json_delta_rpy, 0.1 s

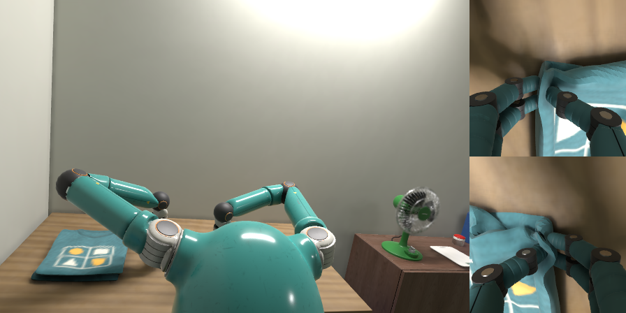R 344 13 43, 14 -4 -99, -94 32 -15, 0, tips 0 -8 144, 12 7 146, -12 8 146. L 421 235 42, 14 -5 -99, 93 -33 15, 3, tips 0 6 144, 12 -15 147, -12 -13 147. Base. Camera -677 250 669, 96 -23 -18, -21 -97 14

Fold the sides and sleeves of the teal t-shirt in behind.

{"right": {"thumb": {"thumb_x": 0.0, "thumb_y": -6.2, "thumb_z": 3.2}, "index": {"index_x": 0.0, "index_y": 5.2, "index_z": 2.3}, "middle": {"middle_x": 0.0, "middle_y": 4.9, "middle_z": 1.8}}, "left": {"grip": 0.00, "thumb": {"thumb_x": 0.0, "thumb_y": 6.8, "thumb_z": 3.5}, "index": {"index_x": 0.0, "index_y": -4.2, "index_z": 1.9}, "middle": {"middle_x": 0.0, "middle_y": -4.2, "middle_z": 1.9}}}
